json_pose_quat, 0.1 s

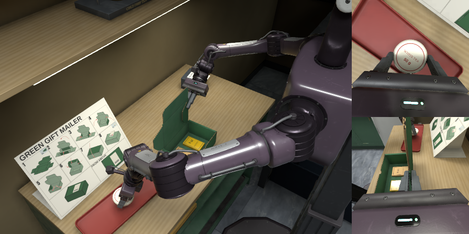R 548 -129 188, 0 86 -51, 100 0 0, 5. L 574 332 61, 34 12 -93, 35 -94 0, 82. Base. Camera 64 793 1076, 37 -63 -68, -87 -50 -1
{"right": {"position": [0.548, -0.129, 0.188], "rotation": [0.348, -0.615, -0.616, -0.348], "gripper": 0.005}, "left": {"position": [0.574, 0.332, 0.061], "rotation": [0.031, -0.967, -0.175, -0.184], "gripper": 0.082}, "base": [0.000, 0.000, 0.000]}

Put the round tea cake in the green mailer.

{"right": {"position": [0.548, -0.128, 0.188], "rotation": [0.349, -0.615, -0.615, -0.349], "gripper": 0.000}, "left": {"position": [0.555, 0.297, 0.083], "rotation": [0.027, -0.970, -0.159, -0.183], "gripper": 0.073}}
